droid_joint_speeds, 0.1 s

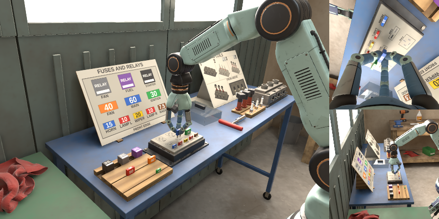R joints 15 17 97 3 58 -2, 449 -116 83, -4 1 -100, 97 -24 -4, 3, tips 0 -14 146, 5 5 145, -6 5 144. Torso joints 186. Base. Camera 107 652 507, 43 -82 -38, -88 -48 4

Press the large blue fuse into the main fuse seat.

[0.00, 0.00, 0.07, 0.00, -0.07, -0.01, 0.92, 0.000, 0.000, 0.000, 0.000, 0.000, 0.000, 0.000, 0.000, 0.000, 0.000, 0.000, 0.000, 0.00]
